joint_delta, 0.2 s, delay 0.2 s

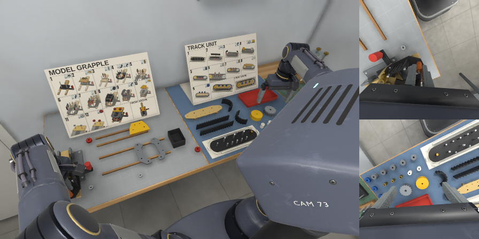R joints 0 12 -28 76 -12 83 -7, 410 -453 162, 0 0 -100, 34 94 0, 110. L joints 5 2 -18 102 -19 69 43, 353 403 93, 0 0 -100, -86 51 0, 13. Torso joints 411. Base. Camera -43 204 749, 61 -29 -73, -39 -92 4

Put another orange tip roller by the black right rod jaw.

R500501500499500500500500 L501502499502501496499515 B500500500
